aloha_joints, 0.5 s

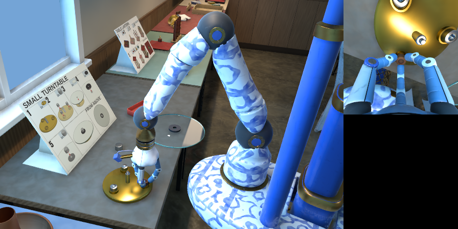R joints -24 22 3 132 -3 27 103, 356 151 41, 0 -1 -100, 29 -96 1, 21, tips 0 -18 147, 16 9 147, -16 10 147. Torso joints 507. Base. Camera -69 815 770, 39 -77 -51, -87 -48 6
[-0.425, 0.378, 0.056, 2.306, -0.057, 0.463, 1.805, 0.15, 0.000, -0.018, 0.147, 0.016, 0.009, 0.147, -0.016, 0.010, 0.147, 0.507, 0.000, 0.000, 0.000]

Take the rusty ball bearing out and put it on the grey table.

[-0.425, 0.378, 0.056, 2.306, -0.057, 0.463, 1.805, 0.03, 0.000, -0.009, 0.143, 0.004, 0.002, 0.141, -0.005, 0.003, 0.141, 0.507, 0.000, 0.000, 0.000]
